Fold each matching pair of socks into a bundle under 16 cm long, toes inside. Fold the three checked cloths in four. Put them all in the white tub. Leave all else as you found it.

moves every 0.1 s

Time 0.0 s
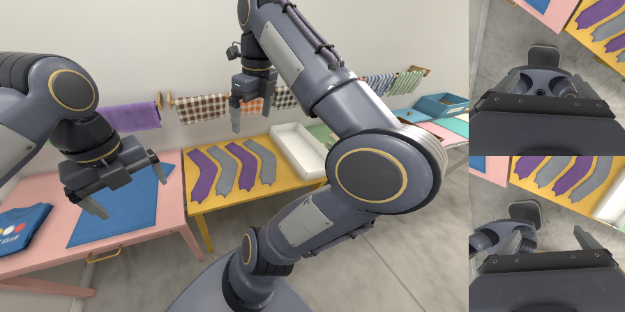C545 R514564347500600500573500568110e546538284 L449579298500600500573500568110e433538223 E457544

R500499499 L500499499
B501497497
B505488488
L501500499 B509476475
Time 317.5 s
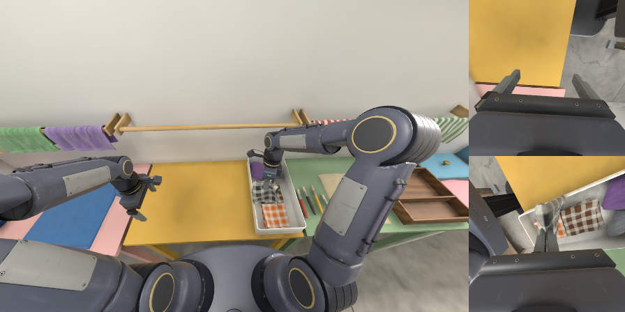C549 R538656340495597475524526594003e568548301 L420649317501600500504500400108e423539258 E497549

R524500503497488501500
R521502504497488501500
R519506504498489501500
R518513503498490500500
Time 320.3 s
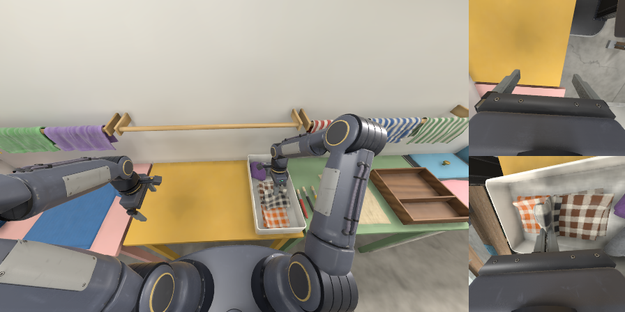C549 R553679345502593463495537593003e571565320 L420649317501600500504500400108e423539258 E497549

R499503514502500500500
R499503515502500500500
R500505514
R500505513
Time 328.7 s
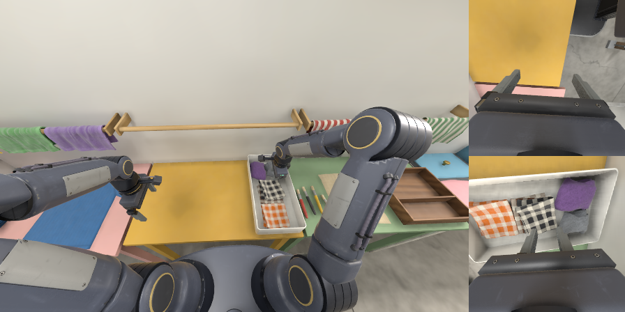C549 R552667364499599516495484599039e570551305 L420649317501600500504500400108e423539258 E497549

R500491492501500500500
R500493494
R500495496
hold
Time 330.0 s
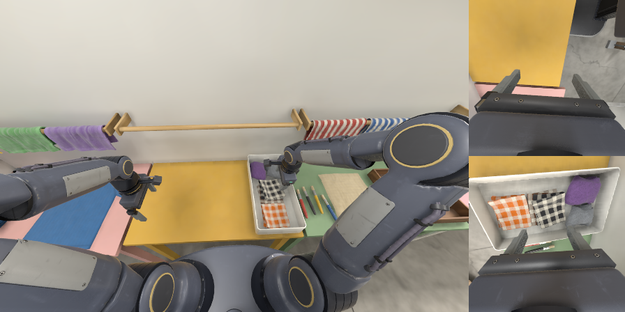C549 R555657351499598518495482598082e574542287 L420649317501600500504500400108e423539258 E497549

R509484466500500500511
R510485466
R510486465499500500508
R510488467
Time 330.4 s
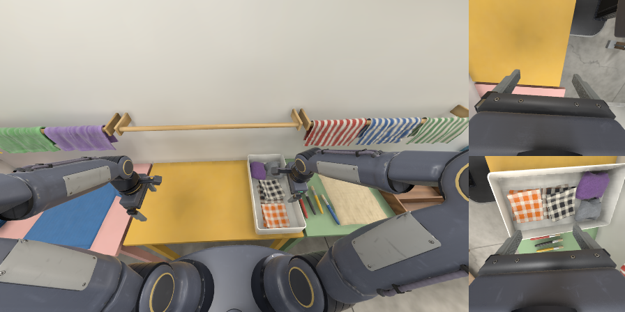C549 R559650335499598518495482598107e579539270 L420649317501600500504499400108e423539258 E497549

R508491472500500500503
R506494480
R504496487
R502498494
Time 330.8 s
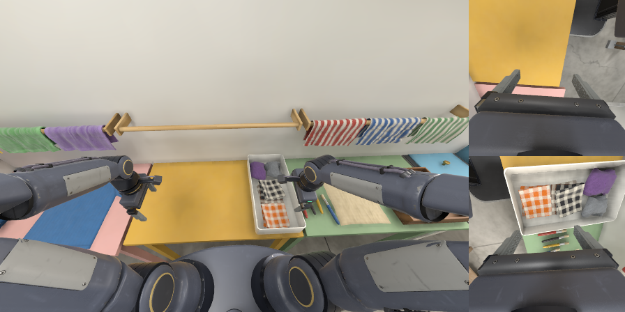C549 R562647326499598518495482598110e581539259 L419649317501600500504500400108e422539258 E497549

R501499498
hold
hold
hold
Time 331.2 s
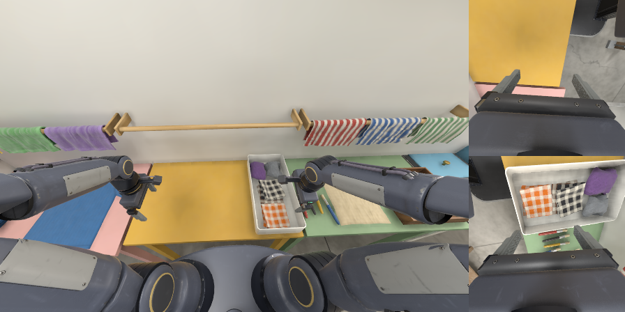C549 R562647326499598518495482598110e581539258 L420649317501600500504500400108e423539258 E497549

hold
hold
hold
hold
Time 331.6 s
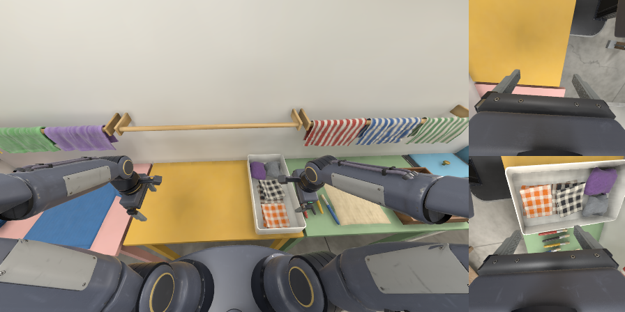C549 R562647326499598518495482598110e581539258 L420649317501600500504500400108e423539258 E497549

done
